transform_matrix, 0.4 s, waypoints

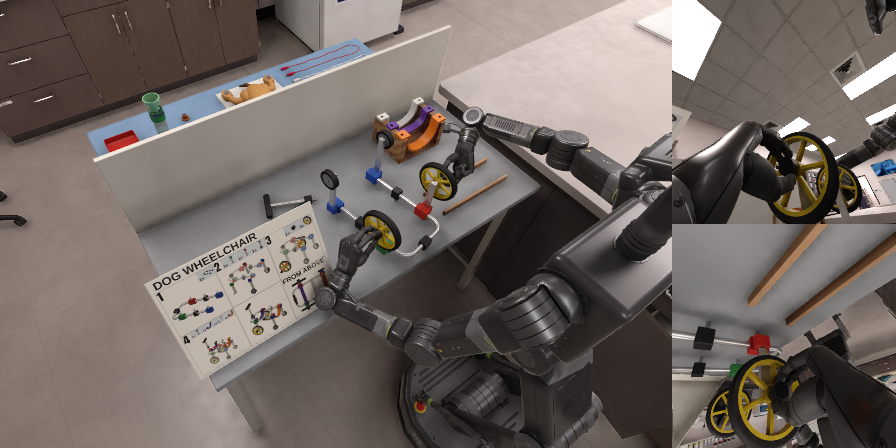R 517 -104 161, -19 98 0, -53 -10 -84, 19, tips 15 28 125, 24 62 126, 6 62 125, -10 43 56, -22 42 51. L 453 229 161, 19 -98 0, -24 -5 -97, 20, tips 13 -29 124, 24 -64 125, 6 -65 125, -10 -43 56, -22 -42 51. Base. Camera -42 749 1179, 47 -36 -81, -57 -82 3
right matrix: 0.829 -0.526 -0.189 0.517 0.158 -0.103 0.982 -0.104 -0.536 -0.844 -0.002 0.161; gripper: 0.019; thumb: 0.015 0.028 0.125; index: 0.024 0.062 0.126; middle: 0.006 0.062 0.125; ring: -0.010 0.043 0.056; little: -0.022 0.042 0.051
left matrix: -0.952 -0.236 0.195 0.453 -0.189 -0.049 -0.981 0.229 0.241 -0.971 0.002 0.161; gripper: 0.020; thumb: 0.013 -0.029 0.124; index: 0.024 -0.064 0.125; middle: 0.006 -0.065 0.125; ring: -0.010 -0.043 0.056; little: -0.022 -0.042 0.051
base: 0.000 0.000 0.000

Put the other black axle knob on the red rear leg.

right matrix: 0.829 -0.526 -0.189 0.517 0.160 -0.102 0.982 -0.103 -0.536 -0.844 -0.001 0.161; gripper: 0.021; thumb: 0.015 0.027 0.125; index: 0.024 0.063 0.126; middle: 0.006 0.063 0.125; ring: -0.011 0.042 0.056; little: -0.021 0.042 0.051
left matrix: -0.952 -0.235 0.195 0.453 -0.189 -0.049 -0.981 0.228 0.240 -0.971 0.002 0.161; gripper: 0.022; thumb: 0.014 -0.028 0.124; index: 0.024 -0.065 0.125; middle: 0.006 -0.066 0.125; little: -0.021 -0.042 0.051
